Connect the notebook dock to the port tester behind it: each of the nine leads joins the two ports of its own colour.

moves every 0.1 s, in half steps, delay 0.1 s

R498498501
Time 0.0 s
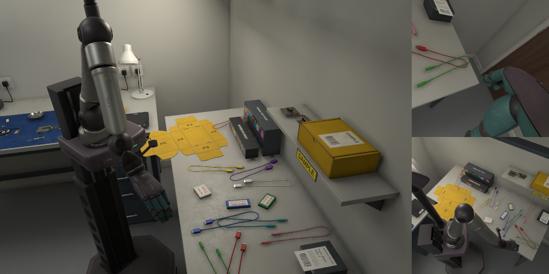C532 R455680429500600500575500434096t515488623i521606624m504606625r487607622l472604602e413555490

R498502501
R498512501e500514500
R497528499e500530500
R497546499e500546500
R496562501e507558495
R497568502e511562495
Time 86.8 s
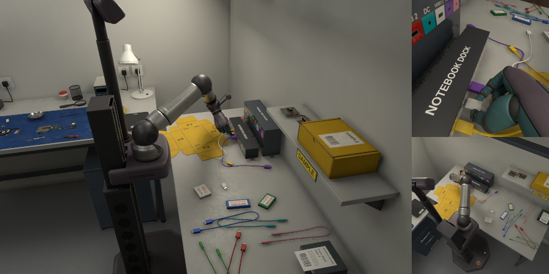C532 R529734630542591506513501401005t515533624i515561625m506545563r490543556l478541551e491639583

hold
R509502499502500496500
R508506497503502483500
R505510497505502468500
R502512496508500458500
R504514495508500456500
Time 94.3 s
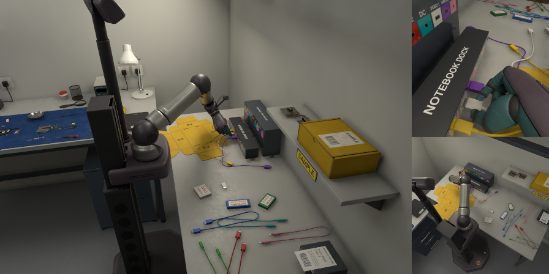C532 R529735630547588507513501401005t515533624i515561625m506545563r489543556l478542551e490639584

hold
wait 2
Rt507531486r500501499
hold
R507500500501500497500
R506504498504500488500
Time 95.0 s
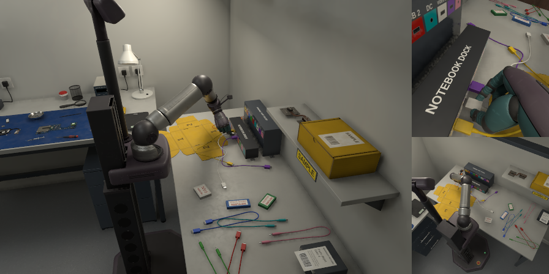C532 R529734630538592506513501401005t515533624i515561625m506545563r490543556l478542551e492639583

R503506498506500477500
R501510497506500467500
R501510497507500461500
R501512497507500461500
R503512498508500463500
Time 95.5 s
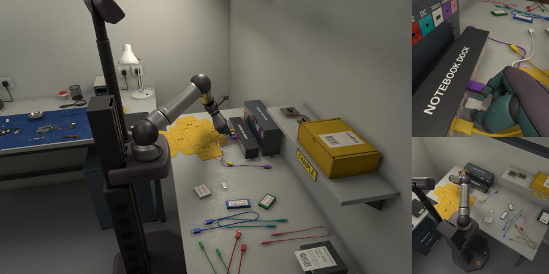C532 R529735630551586508513501401005t515533624i515561625m506545563r490543556l478542551e490638585

R503508498505500472500
hold
hold
hold
hold
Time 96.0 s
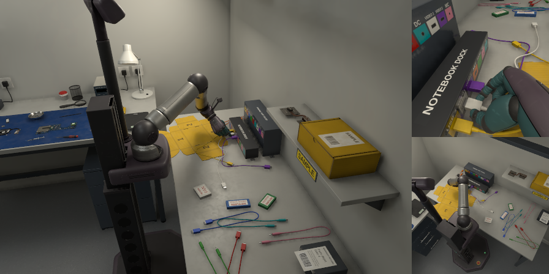C532 R529736630564576510513502401005t516533624i515561625m506545563r490543556l478542551e487639588

R511498498500500510500
R512494499498500521500
R514490500495500532500
R516488499495500535500
R517488500494500538500
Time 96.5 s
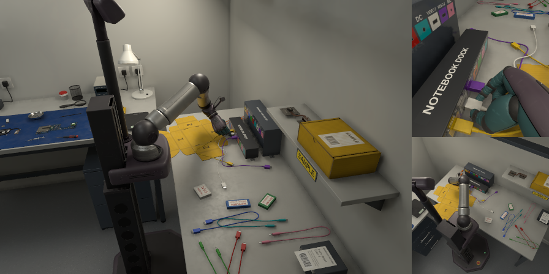C532 R529736630556583508513501401005t515533624i515561625m506545563r490543556l478542551e488639586

R517488500495500535500
R514492500496500527500
hold
hold
Rt508531486
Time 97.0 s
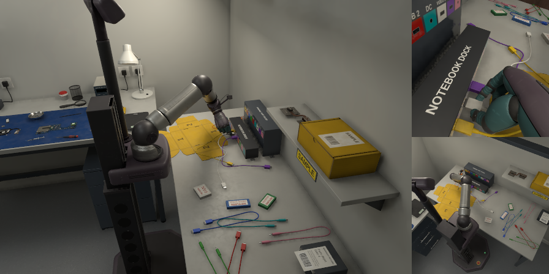C532 R529734630539592506513501401005t515533624i515561625m506545563r490543556l478542551e492639583

hold
hold
R506502498502500489500
R505506497506500477500
R502508496506500467500
R502510496507500461500
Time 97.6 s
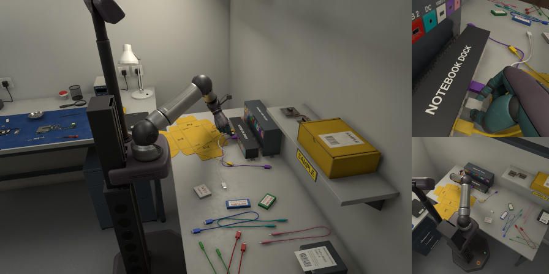C532 R529734630542591506513501401005t516533624i515561625m506545563r490543556l478542551e491639583

R502512496507500461500
R503512498507500461500
R505508497505500472500
hold
R508502497
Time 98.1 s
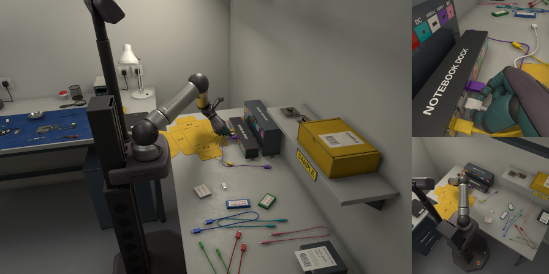C532 R529736630562578510513502401005t516533624i515561625m506545563r490543556l478542551e487639588

hold
hold
R512498499500500510500
R513494498498500521500
R516490499495500532500
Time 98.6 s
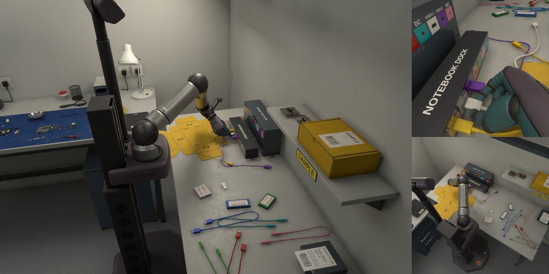C532 R529736630563577510513502401005t516533624i515561625m506545563r490543556l478542551e487639588

R516488499495500535500
R519488499494500538500
R519490499495500535500
R517492500496500527500
hold
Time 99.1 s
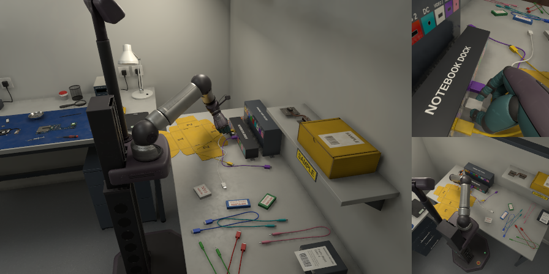C532 R529735630542590506513501401005t515533624i515561625m506545563r490543556l478542551e491639583

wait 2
R511500498
hold
R511500498501500497500
R508502497503500486500
R506506498505500475500
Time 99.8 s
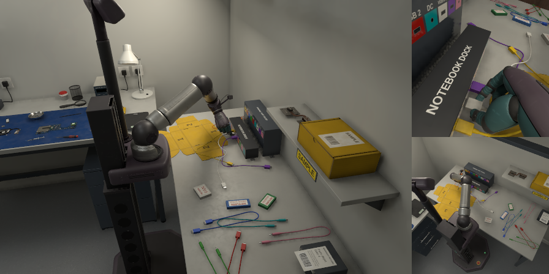C532 R529734630538592506513501401005t515533624i515561625m506545563r490543556l478542551e492639582

R505508497506500467500t509531486
R503510498508500463500
R505512497507500461500
R505512497508500463500
R508508497505500472500
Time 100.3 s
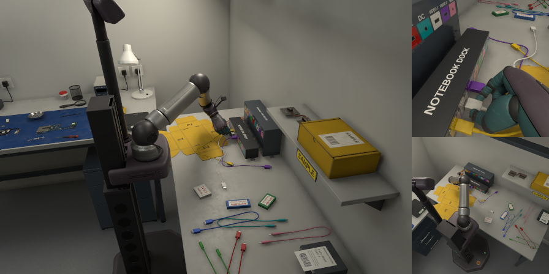C532 R529735630557582509514502401005t516533624i515561625m506545563r490543556l478542551e489638585

R508506497
hold
R511502498
hold
hold
R513498498500502510500
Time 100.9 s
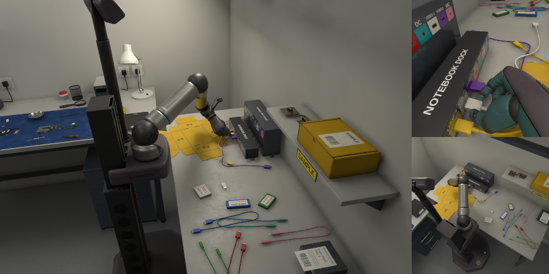C532 R529736630564576510514502401006t516533624i515561625m506545563r490543556l478542551e487639588

R515494497498502521500
R518490498494502531500
R519488499495500535500
R519488499494500538500
R520490498495500535500
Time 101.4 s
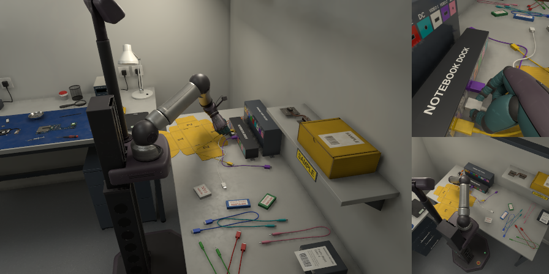C532 R529735630551586508513501401006t516533624i515561625m506545563r490543556l478542551e489639585

R518494498496500527500
hold
R513498498
hold
hold
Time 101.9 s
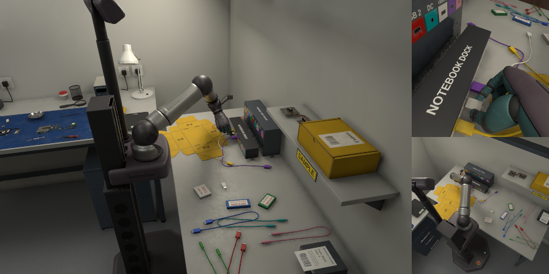C532 R530734630538592506513501401006t516533624i515561625m506545563r490543556l478542551e492639582

hold
R508502497503500486500
R505506497505500475500
R504508495506500467500
R504508495507500461500
R504510495507500461500
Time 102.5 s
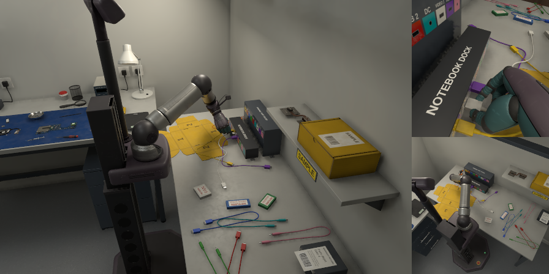C532 R530735630546588507513501401006t516533624i515561625m506545563r490543556l478542551e491639584

R504510495507502461500
R505508497505502472500
hold
hold
hold
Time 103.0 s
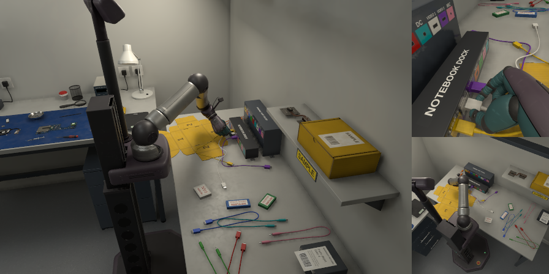C532 R529736630564576510513502401006t516532624i515561625m506545563r490543556l478542551e487639588

hold
R512498497500500507500
R515496497498500518500
R517494496496500527500
R518494498496500527500
R517496496498500518500
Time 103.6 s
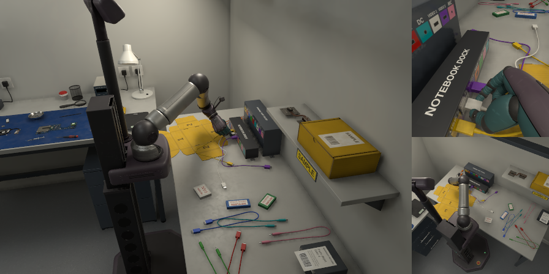C532 R530735630559581509513502401006t516532624i515561625m506545563r490543556l478542551e488639586

hold
hold
hold
R512500497
hold
hold
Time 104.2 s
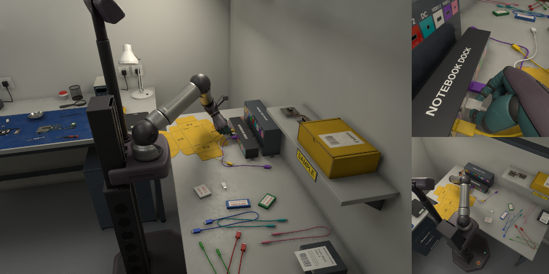C532 R530735630551585509514502401006t516532624i515561625m506545563r490543556l478542551e490638584

R506500498
R501500497t507524491i505476490
R499500498t502509498i501491498
Rt500499500i500501500
Rt500497500i500503500
Rt500496500i500504500
hold
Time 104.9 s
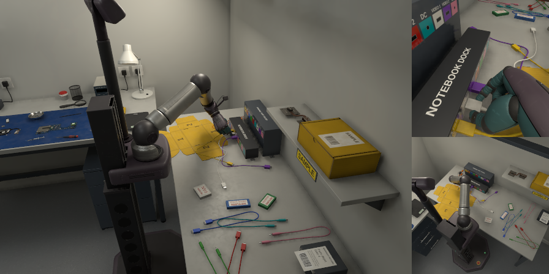C532 R530735630552585508513502401009t515530624i515563625m506545563r490543556l478542551e490638584

Ri500501500
hold
hold
R493500497501500497500
R488502496500498493500t500499500
R479504495499496488500t500499499
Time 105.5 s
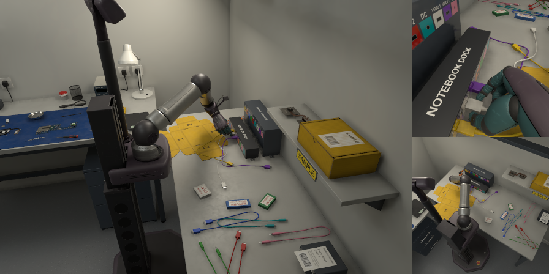C532 R530735630552585508513502401012t516528624i516564625m506545563r490543556l478542551e490638585

R473506492500494486500i499501500
R473506492500494486500
R475506493501494487500t500498500m500500501r500500501
R485502496500496490500t500500501i500501500m500501503r500499502l500499501
Rt499500501m500499506r500498506l501498505
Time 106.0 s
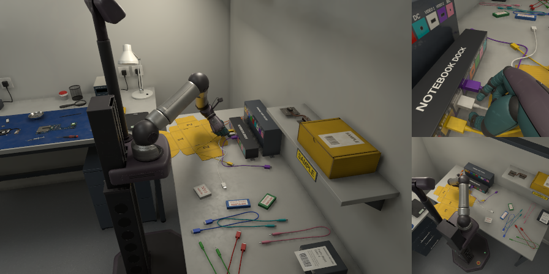C532 R526736630559580510517500401014t516527623i515565625m506545563r490543556l478542551e487638587

Rm500498508r500499504l501499504
Rt499504500i500495500m500498509r500498508l501499507
Rt499505500i500495500
Rt500505500
Rt500504500i501495500
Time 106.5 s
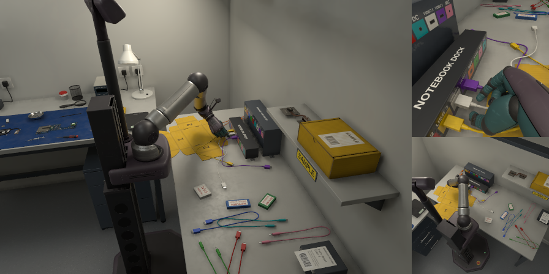C532 R525737629561579511517500402009t515530624i515563625m506543574r490540565l478539558e487637587

Rt500504500i500495500
Rt500504500
Rt500504500i500497500
Rt501507498i502492498m500500499r500500499
Rt500502500i500499500m500501500r501500500
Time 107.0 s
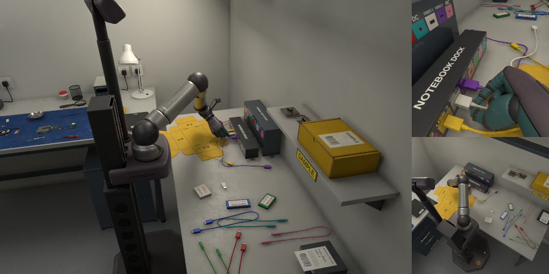C532 R525737629561579511517500402000t515536624i516557626m506543574r490540566l478539559e487637587

R502498499
R504498499i499502500
R510498500r499500500
R514498503m500499500r499500500
R518498505
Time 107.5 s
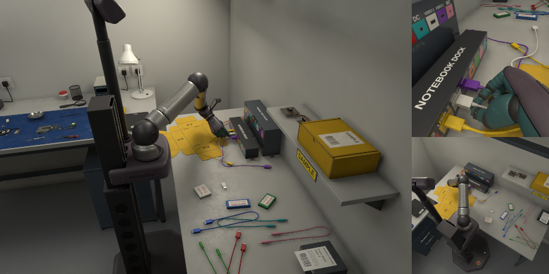C532 R526737630560579511517500402000t515537624i516557625m506544574r491540566l479539559e487638587

R520498508i500499500
R526498509
R526496509
Rt502498501i501496500
R526498506i501495499
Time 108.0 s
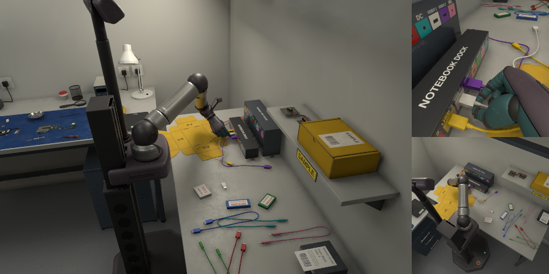C532 R527737631560580510517500401000t514539624i515560626m506543574r490540566l479539559e487639588

Ri501493499
Ri501492498
Rt501500500i501491498
hold
R526498502i502490497
R519498499
R509498496t501501499i502489496
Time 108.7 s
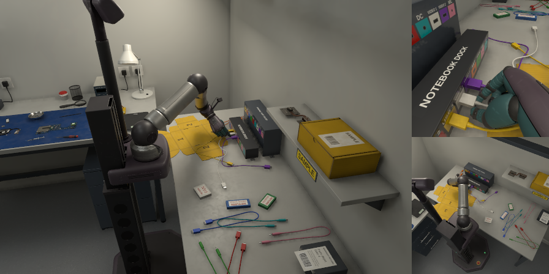C532 R527736631560580509516499401001t515536625i515560627m506543574r490540566l479539559e487639588

R502498492t501502499
R495498489t501497499i501495497
R494498492
Rt500498499i501498498
Ri501500499
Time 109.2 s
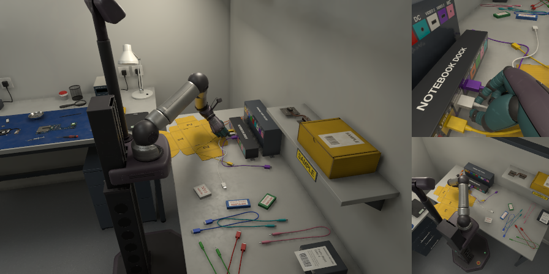C532 R527737630560579510517500401003t516532624i516556624m506543574r490540566l479539559e487638587

R496496498t500499500i500502500
R495488496t499500500i499503500
R491476497t499497501i498507501e490482500
R477460494i498507501
R463448492t500497500i499507501
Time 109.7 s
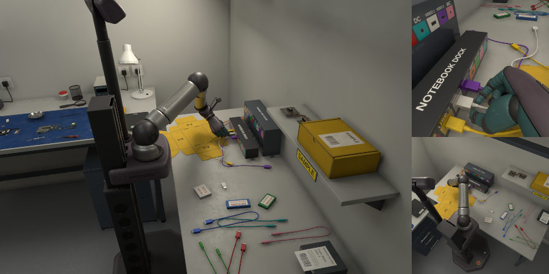C532 R526735629561579511517500402006t515531624i516559624m506543574r490540566l479539559e487637587

R452450490t500498500i500504501
R454456490
R465472492
hold
hold
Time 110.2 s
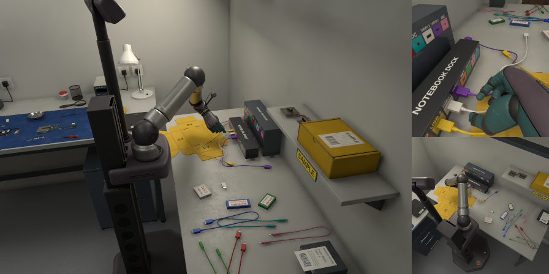C532 R518727628561579511518500402012t515527625i516566625m506543574r490540566l479539559e483629585

hold
hold
Rt500499500i499503501
Rt500491501i499512502
Rt500477502i499526502
Rt500467499i500533498
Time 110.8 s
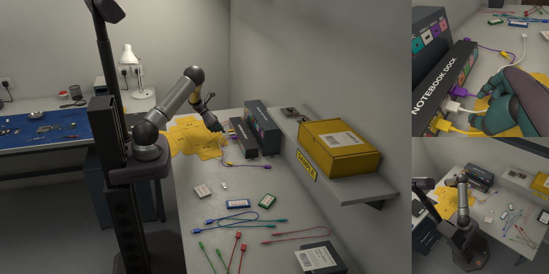C532 R518726628561579511517500402021t515523625i515574627m506543574r490540566l479539559e483629585

Rt501470497i501527496
Rt500481496
Rt500491498
Ri500502499
hold
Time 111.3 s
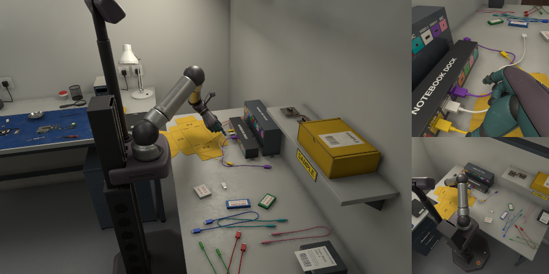C532 R518726628561579511517500402072t515488623i515605624m506543574r490540566l479539559e483629585

R500498493t500503501i500498501
R500500483
R505500465501502502500t500509501i500495500
R511502439501502504500t500505501
R518502413499504506500t500512500i500488498
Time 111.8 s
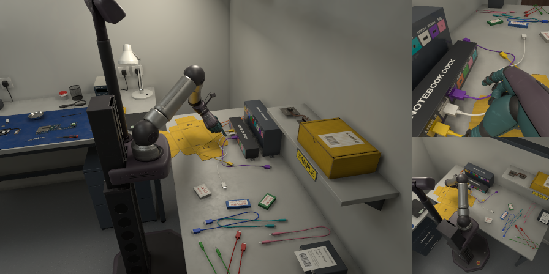C532 R518727625560579511517500401062t515494624i515599625m506543574r490540566l479539559e483628584

R521504386499504506500t500511497i500487492
R524506369498506508500t500511494i500486486
R526506358498506508500t500510487i501488485
R527506355498506508500t501510485i501490490
R525506357498506508500t501511488i501490496
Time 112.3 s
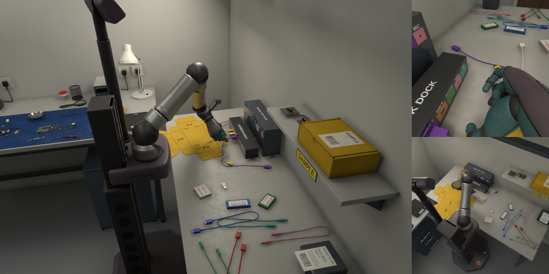C532 R523728603557582508514500401035t515511615i516578610m506543574r490540566l479539559e487621572

R525506359498506508500t501512494i501490499
R525506359498506508500t501510498i501495500
R526506358498506508500t501510499i501495500
R527506355500504507500t499499499i500498499
R526504354500504507500t500495500i500498500
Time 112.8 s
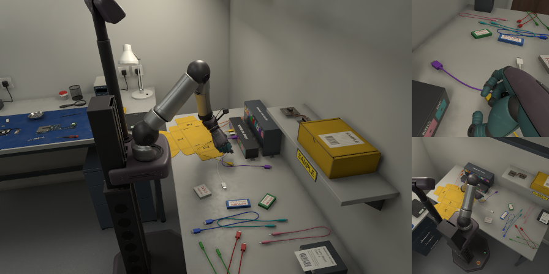C532 R528730575552585506511500401013t517527606i518567608m506543574r490540566l479539559e489613556

R526506354498504508500t500499500i500499500
R526506354498506508500t501503500
R527506353498506508500i500499500
R527506353498506508500t500504500
R527506353500506507500t500506498i501494498m500500498r500500499l500500499
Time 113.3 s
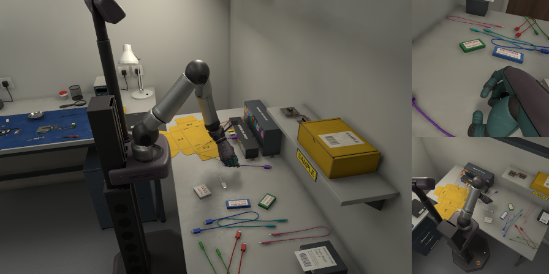C532 R534731547548588504507500400013t517526606i518565608m506543574r490540566l479539559e489608542

R526506354500506507500t500501500i500499500m500501500r501500500l500500501
R526506354500506507500t501503499i501496499m500500499r500500499l501500500
R526506354498506508500t500499501i499503501m500500501r500500501
R527504355498506508500
R526506358498506508500e497504432
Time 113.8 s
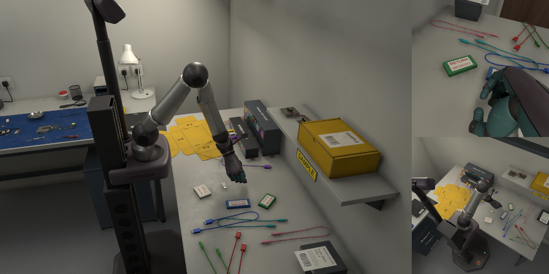C532 R539733519543590502504500400008t518530606i518563607m506543574r490540566l479539559e487606528

R526506358500504507500
R526508358500504507500
R526508358500504507500
R526508358500506507500
R525508357500506507500
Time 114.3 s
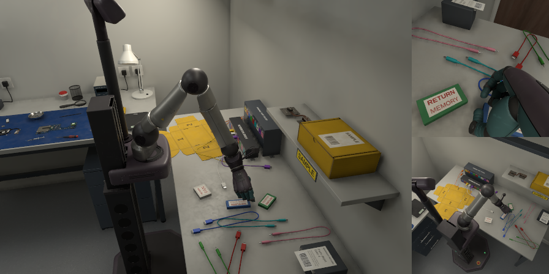C532 R545735491538592501501500400010t517529606i518565608m506543574r490540566l479539559e487607515

R525508359500506507500
R523508370500504507500
R520506392499504506500
R514504418
R509500446499502503500
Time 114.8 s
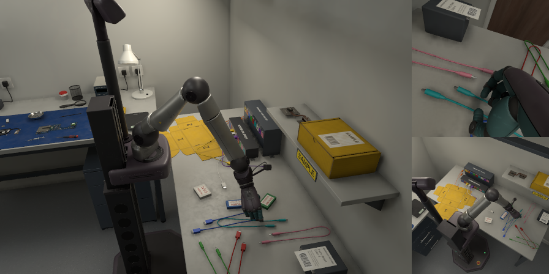C532 R550737466533594500497500400010t517529606i518565608m506543574r490540566l479539559e488612505

R504500471
hold
hold
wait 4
R498498504
hold
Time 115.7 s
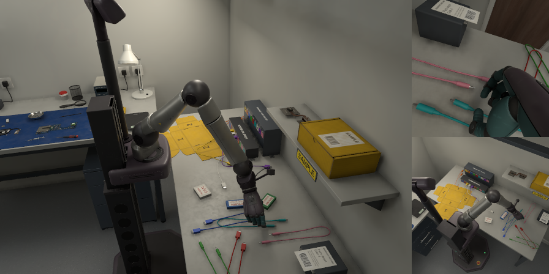C532 R551737460532595499497500400010t517529606i518565608m506543574r490540566l479539559e488614502

hold
hold
hold
R506506501
R514514500500502500500
R526526499
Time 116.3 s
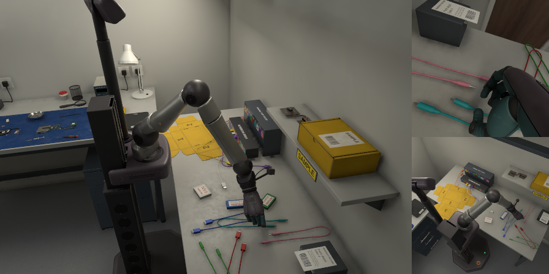C532 R551737461532595499497500400010t517529606i518565608m506543574r490540566l479539559e488614502

R533534499500504500500
R527536501
R517536500
R507528500
R501520502
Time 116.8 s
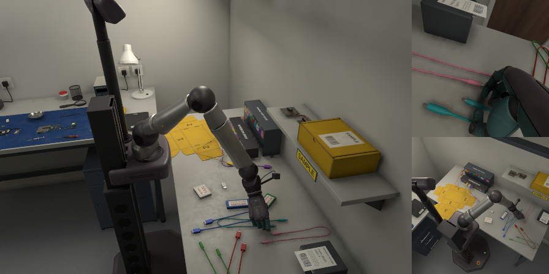C532 R556743461532595499495500400010t517529606i518565608m506543574r490540566l479539559e493620501

R500510500
R498506501
hold
hold
Rt500505500i500495500
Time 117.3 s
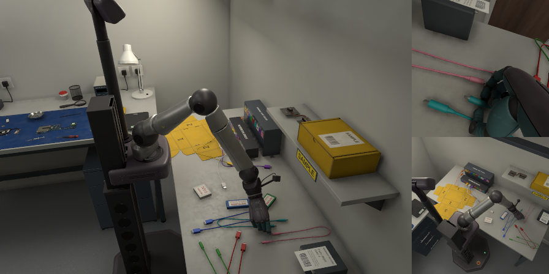C532 R556745461532595499495500400010t517529606i518565607m506543574r490540566l479539559e495622501

hold
hold
Ri501496501
Ri501496501
Rt500498501i501496501
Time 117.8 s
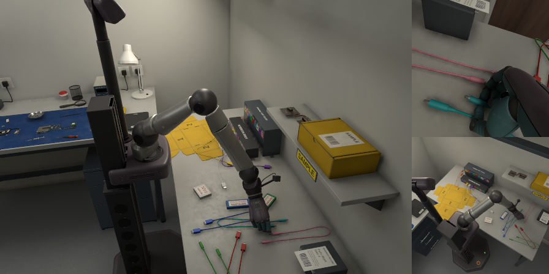C532 R557745461532595499495500400003t518533606i518560607m506543574r490540566l479539559e495622501

Rt500496500i500495500
Rt500502499i500497499r500500499
Rt501509497i501493496m500500498r500500497l500500498
Rt501515494i502489493m500500497
R498500501t501516493i502488492m500500497r500500497l500500497
